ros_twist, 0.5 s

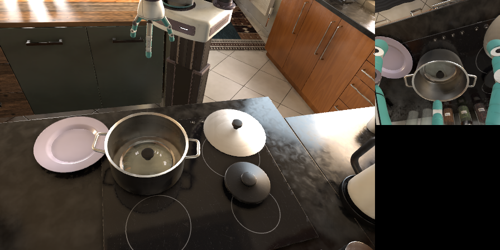R 349 92 315, 0 0 -100, 0 100 0, 119, tips 0 -69 123, 59 34 123, -59 34 123. Camera 903 502 692, -62 -28 -73, -51 86 10

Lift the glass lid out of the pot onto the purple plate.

twist: {linear: {x: 0.000, y: 0.001, z: -0.036}, angular: {x: 0.00, y: 0.00, z: 0.00}}
gripper: {position: 0.119}
thumb: {thumb_x: 0.000, thumb_y: 0.000, thumb_z: 0.000}
index: {index_x: 0.000, index_y: 0.000, index_z: 0.000}
middle: {middle_x: 0.000, middle_y: 0.000, middle_z: 0.000}
